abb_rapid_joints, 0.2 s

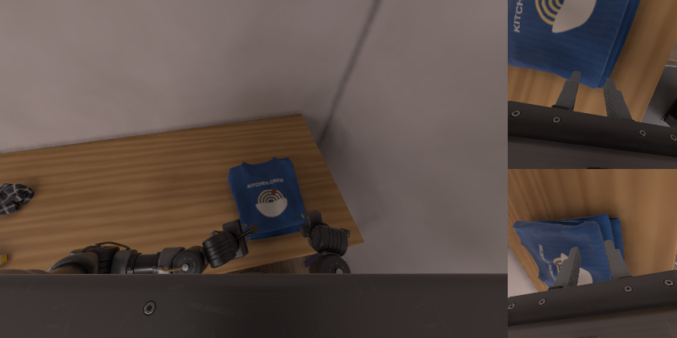R joints -22 1 -18 120 27 -64 66, 366 -197 903, 53 4 -85, -83 -18 -53, 36. L joints 19 25 -88 115 24 -71 -9, 327 31 904, 45 -29 -84, -88 -28 -37, 36. Torso joints 946. Base. Head 0 56. Camera 120 0 1630, 56 0 -83, 0 -100 0
T_ROB_R: MoveAbsJ [-21.9,1.1,-17.8,119.8,27.4,-63.9,66.0], vmax, fine, tool0;
T_ROB_R: g_MoveTo 36.4;
T_ROB_L: MoveAbsJ [18.9,25.2,-88.1,115.3,23.7,-71.2,-9.4], vmax, fine, tool0;
T_ROB_L: g_MoveTo 35.7;
Set_torso [945.9];
Set_base [0.0,0.0,0.0];
Set_head [-0.1,56.1];

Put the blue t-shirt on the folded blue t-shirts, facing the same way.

T_ROB_R: MoveAbsJ [-21.5,2.3,-20.4,123.1,37.3,-66.3,55.0], vmax, fine, tool0;
T_ROB_R: g_MoveTo 40.4;
T_ROB_L: MoveAbsJ [25.2,26.4,-101.2,119.9,43.2,-74.3,-13.7], vmax, fine, tool0;
T_ROB_L: g_MoveTo 39.7;
